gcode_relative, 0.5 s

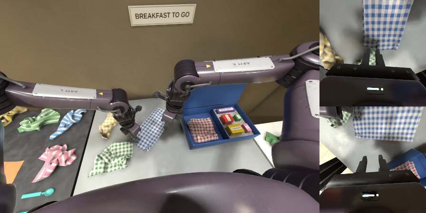R 382 -85 190, -8 15 -99, 82 -56 -15, 34. L 403 104 88, 0 0 -100, -70 -71 0, 16. Base. Head -8 52. Camera 131 -11 667, 61 -9 -79, -14 -99 0

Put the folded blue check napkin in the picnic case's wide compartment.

T1 G91 G1 X11.7 Y-18.8 Z-5.3 A-7.7 B-3.6 C0.3 S34.0
T2 G91 G1 X-0.1 Y0.3 Z0.0
